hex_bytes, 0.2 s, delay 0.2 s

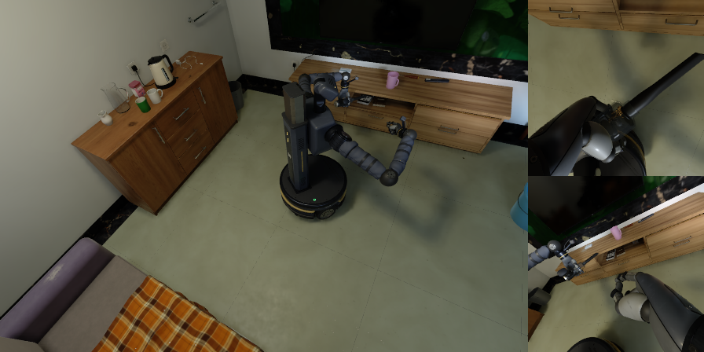R 607 1263 1328, -70 49 51, 66 17 73, 0, tips 32 78 95, 29 110 121, 5 40 64, -10 37 59, -22 37 55. L 473 1394 1787, 17 64 -75, 26 -77 -59, 14, tips 16 -28 123, 22 -62 124, 5 -53 124, -13 -58 121, -27 -71 108. Base. Camera 1961, -11 77 63, 99 15 0

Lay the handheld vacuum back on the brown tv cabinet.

800800800800800800FFF800800800800800800800800800800800800800800800800800800800800800FFF8008008008008008008008008008008008008008008008218007FB
